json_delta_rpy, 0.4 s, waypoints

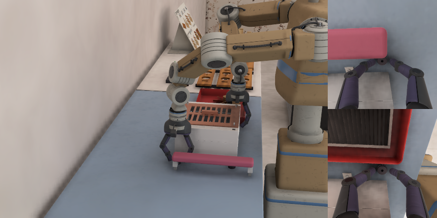R 256 -179 802, 0 0 -100, -100 0 0, 33, tips 0 -25 146, 0 25 147. L 447 177 801, 0 0 -100, 100 0 0, 33, tips 0 25 145, 0 -24 146. Base. Camera 226 1775 1576, 16 -93 -35, -99 -17 0

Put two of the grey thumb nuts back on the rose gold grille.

{"right": {"position": {"x": 0.0, "y": 0.1, "z": -4.4}, "rotation": {"roll": 0.0, "pitch": -0.1, "yaw": 0.0}, "grip": 0.17, "thumb": {"thumb_x": 0.0, "thumb_y": 5.0, "thumb_z": 0.0}, "index": {"index_x": 0.0, "index_y": -5.0, "index_z": 0.0}}, "left": {"position": {"x": -0.2, "y": 0.0, "z": -3.9}, "rotation": {"roll": 0.0, "pitch": -0.1, "yaw": 0.0}, "grip": 0.16, "thumb": {"thumb_x": 0.0, "thumb_y": -4.7, "thumb_z": 0.0}, "index": {"index_x": 0.0, "index_y": 5.0, "index_z": 0.0}}, "base": {"forward": 0.2, "left": 0.0, "turn_left": 0.0}}
